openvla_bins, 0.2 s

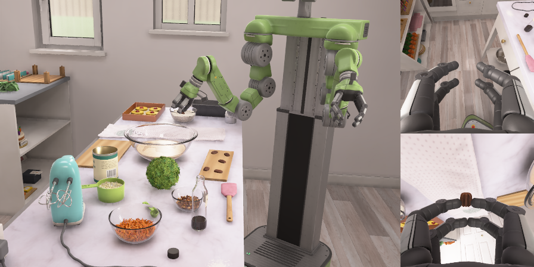R -106 -102 1909, -53 79 31, -30 16 -94, 14, tips 18 -16 130, 18 14 131, -18 7 128, -18 -7 128. L 495 -46 1396, -16 88 -45, -98 -9 18, 31, tips 18 24 147, 18 -23 147, -18 -24 147, -18 23 147. Base. Camera 1519, 3 -95 -30

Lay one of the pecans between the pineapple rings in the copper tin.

106 116 176 125 172 141 0 128 128 128 128 128 128 128 128 128 128 128 128 128 128 128 128 128 128 62 128 128 128 128 128 128 128 128 128 128 128 128 128 128 128
